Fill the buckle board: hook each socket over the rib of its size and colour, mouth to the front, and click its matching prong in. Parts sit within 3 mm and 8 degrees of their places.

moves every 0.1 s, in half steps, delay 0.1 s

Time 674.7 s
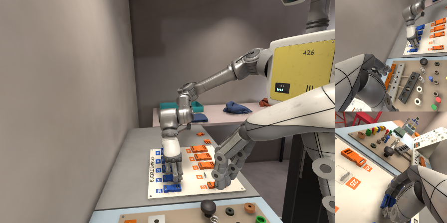C514 R508599396500600500505500400027t515527634i527569635m509570635r488547560e533534503 L537539295500600500574500433104t509510633i525388635m506387635r489387631e641484265

R498498501m501501500
R499498502i500501500
Rt500501500i500501500m500501500
Rt500499500i500503500m500503500
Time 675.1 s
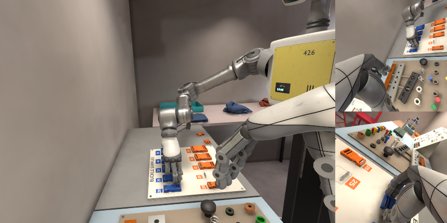C514 R508599396500600500505500400031t514524634i527571635m510571636r488547560e533533502 L538539295500600500575500433104t509510633i525388635m506387635r489387631e641484265

R501494502t499496499i499506500m499507499r500498503
R501490502t499494500i499509500m498509500r500499505
R501486502t499493500i499510500m498510500r501499506
R501480502t499494500i500509500m499508500r501499506
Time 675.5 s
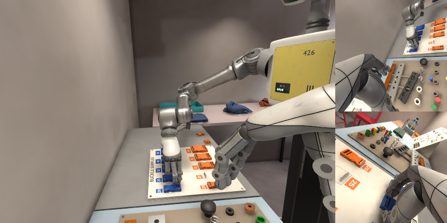C514 R508598395500600500505500400041t514520634i526577635m509578635r488546563e533533502 L537539295500600500574500433104t509510633i525388635m506387635r489387631e641484265

R503470505i500506500m499505500r500499505
R507462514500498500500r500498504
R514458539500496500500
R526460567500492500500
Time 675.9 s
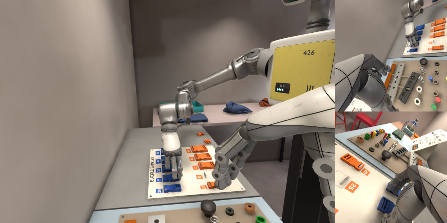C514 R508592397500600500506500400056t513515634i526587635m507586635r489544570e532530504 L537539295500600500574500433104t509510633i525388635m506387635r489387631e641484265

R538472597501488498500
R545484618501486498500
R548492629501484498500
R550498631501484498500
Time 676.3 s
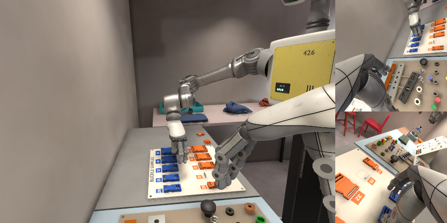C514 R515586415500600500513500401056t513515634i526587635m507586635r489543571e538522522 L537539296500600500574500433104t509510633i525388635m506387635r489387631e641484265

R550500631501484498500e558438592
R550500631501484498500e562432585
R550500631501484498500e565430575
R550500631502484499500
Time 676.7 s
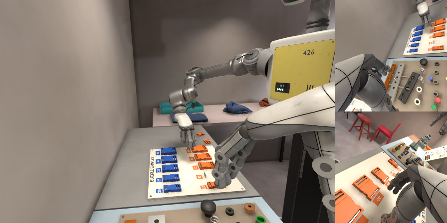C514 R526586443500600499525499403056t513515634i526587635m507586635r489543571e551509543 L537539296500600500575500433104t509510633i525388635m506387635r489387631e641484265

R550500631502484499500
R548500629501484498500
R550502631501484498500
R550506631502484499500
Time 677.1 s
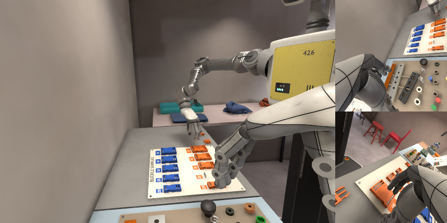C514 R536586470500600499536499407056t513515634i526587635m507586635r489543571e567493556 L537539296500600500574500433104t509510633i525388635m506387635r489387631e641484265

R550514629502484499500
R548522629502484499500
R543530617501486498500
R538532599501488498500
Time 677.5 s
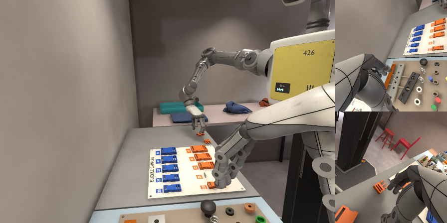C514 R547589498499600500546500411056t513515634i526587635m507586635r489543571e579479561 L537539296500600500575500433104t509510633i525388635m506387635r489387631e641484265

R526526567502492499500
R515518535
R507510514
hold
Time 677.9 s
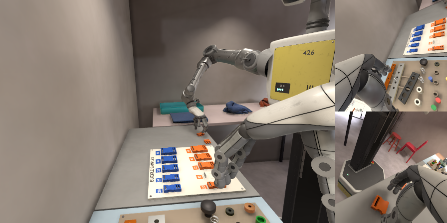C514 R552594512500600500551500414056t513515634i526587635m507586635r489543571e582477561 L537539296500600500575500433104t509510633i525388635m506387635r489387631e641484265

hold
hold
R502510501499498502500t501504500i500496500m500496500
R502520501t501506500i500495500m500495500
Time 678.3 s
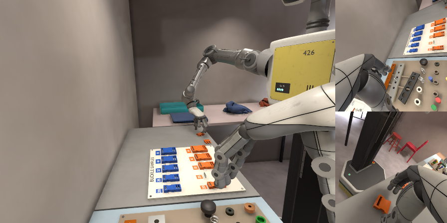C514 R552595513500600500552500414056t513515634i526587635m507586635r489543571e582477562 L537539296500600500574500433104t509510633i525388635m506387635r489387631e641484265

R502522501i500495500m500495500
R502518501t501504501i500495500m500495500
R502514499t500503501i500495500m500495500
R502510499t501503500i500495500m500495500
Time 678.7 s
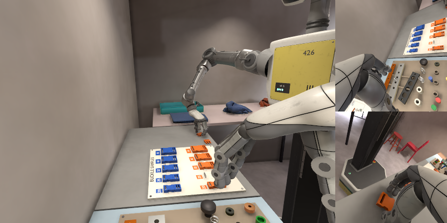C514 R552600513500600500552500415042t514521634i526580635m507579635r489543571e581481562 L537539296500600500574500433104t509510633i525388635m506387635r489387631e641484265

R502506501t501505500i500495500m500495500
Rt501505500i500495500m500495500
Rt501504500i500495500m500495500
Rt501505500i500495500m500495500
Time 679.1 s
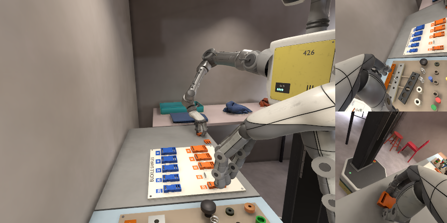C514 R552601513500600500552500415032t514525634i526573636m507573636r489543571e580482562 L537539296500600500574500433104t509510633i525388635m506387635r489387631e641484265

Rt500503499i499499499m500499499
Rt501507498i499498499m500498498r500500499
Rt501512497i499496499m500496498r500500497
R502496499t501512498i499494499m500495499r500500497
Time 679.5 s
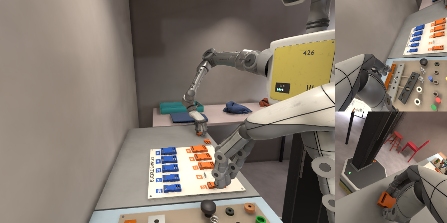C514 R552601513500600500552500415030t515527634i526573635m507572635r489543570e580482562 L537539296500600500575500433104t509510633i525388635m506387635r489387631e641484265

R502488499t501511498r500500497
R502478501t500510498m499494498r500500497
R501464498500498500500t500510498r500500497
R501452490500492500500t500510498r500501497
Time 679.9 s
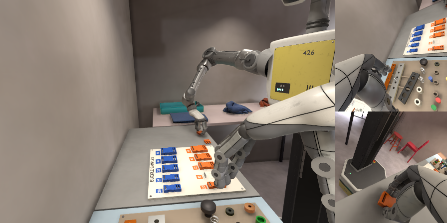C514 R553598513500600500552500415028t515528634i525572635m507572635r489543566e581480562 L537539296500600500574500433104t509510633i525388635m506387635r489387631e641484265

R500450469500478500500t500510498r500501497
R497454443500464500500t500510498r500501497
R493466417500446500500t500510498
R491478400501432498500t500510498r500501498e433580480
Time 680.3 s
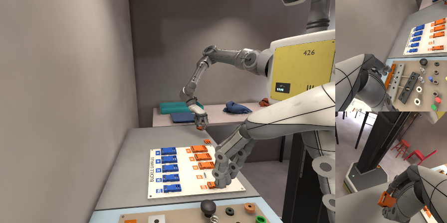C514 R552588504499600500569500427028t515528634i525572635m506572635r489544562e581477561 L537539296500600500575500433104t509510633i525388635m506387635r489387631e641484265

R490490392501428498500t500511498e412602464
R489496387500426500500t500511498r500502499e401606445
R491500388500426500500t499510498e397606427
R492500390500426500500t499510497
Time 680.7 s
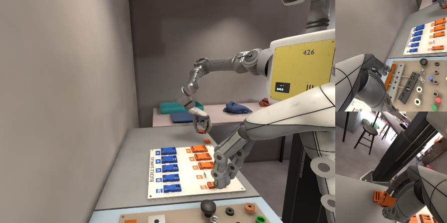C514 R549586481500600500596500474028t515528634i525572635m506572635r489546560e564496554 L537539296500600500574500433104t509510633i525388635m506387635r489387631e641484265

R492498388500426500500t499510497
R492498388500426500500t499510498
R491500388499426502500t499510498
R490500390499426502500t499510498i500495499e418532350
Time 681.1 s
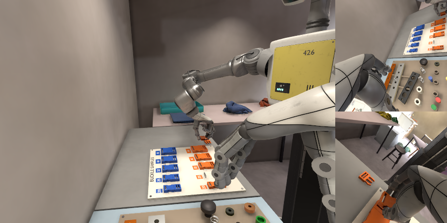C514 R546586457500600500596500529028t515528634i525572635m506571635r489547560e542515531 L537539296500600500574500433104t509510633i525388635m506387635r489387631e641484265

R492498390500426500500t499511498e417484339
R492498388500426500500t499511498e422446328
R492500390500426500500t498511498e439428324
R491502392498426501500t498511497e462430322
